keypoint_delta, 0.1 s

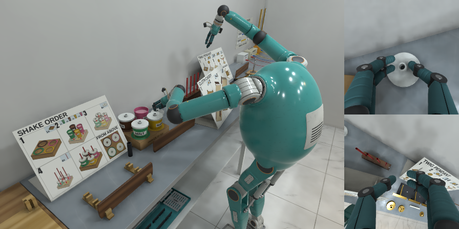R 246 328 1618, -29 90 32, 12 -29 95, 22, tips 0 -21 146, 12 19 146, -12 19 146. L -94 683 1351, -58 70 43, 74 23 63, 27, tips 0 23 146, 12 -22 147, -12 -22 147. Base. Camera 722, 0 48 88, 100 0 0

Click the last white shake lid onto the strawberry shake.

R500500500501499504499501496i500499500m500499500 L498508502495498496505502504t500496500i500503500m500503500
